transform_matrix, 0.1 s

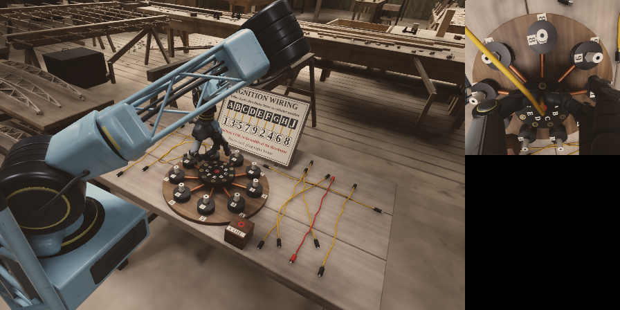R 661 35 973, 0 0 -100, 96 -28 0, 7, tips 0 -18 157, 30 95 176, 0 13 159, -30 94 177. Base. Camera -124 -454 1621, 75 35 -56, 46 -88 6
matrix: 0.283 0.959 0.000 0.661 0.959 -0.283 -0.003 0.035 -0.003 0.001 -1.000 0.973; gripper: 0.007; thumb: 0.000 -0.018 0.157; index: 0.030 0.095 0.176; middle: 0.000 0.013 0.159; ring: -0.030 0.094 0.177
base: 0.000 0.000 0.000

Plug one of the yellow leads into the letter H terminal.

matrix: 0.283 0.959 0.022 0.662 0.959 -0.283 0.009 0.035 0.015 0.018 -1.000 0.970; gripper: 0.000; thumb: 0.000 -0.004 0.150; middle: 0.000 -0.014 0.138
